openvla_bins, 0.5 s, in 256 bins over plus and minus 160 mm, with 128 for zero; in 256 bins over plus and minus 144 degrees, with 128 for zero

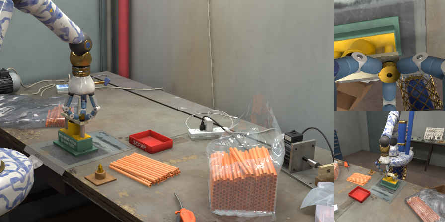R -279 24 1783, -3 95 31, 3 31 -95, 22, tips 0 -18 133, 16 10 133, -17 10 133. Base. Camera 718, 2 -95 -32

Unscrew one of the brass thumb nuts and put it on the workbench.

128 128 128 129 75 111 9 128 132 126 122 125 124 133 125 124 128 128 128
